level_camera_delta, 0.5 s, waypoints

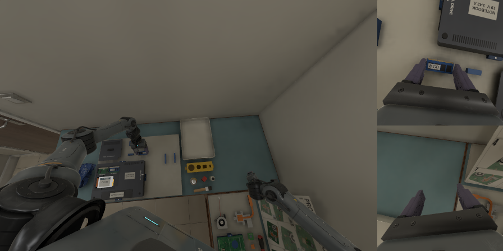R 400 837 -15, 43 88 19, 42 -1 -91, 80. L -348 966 173, 5 89 -45, -100 1 -9, 67. Base. Head 25 68. Camera 1015, 0 93 37, 100 0 0

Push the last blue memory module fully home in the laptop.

R499500499 L490460495501511500497 B500500500
